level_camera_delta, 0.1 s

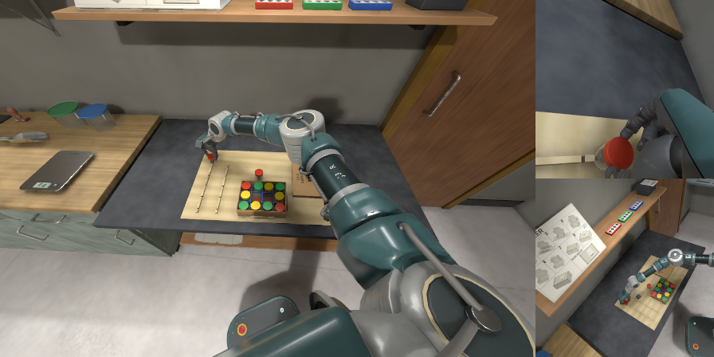R -249 558 560, 0 100 0, -84 0 54, 19, tips 15 24 125, 15 71 126, 7 44 74, -10 40 66, -22 39 60. Base. Head -21 52. Camera 609, 0 79 61, 100 0 0

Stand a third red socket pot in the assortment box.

R500500500500500500497t500502500i500496499m500500500r500500500l500500500 B500500500
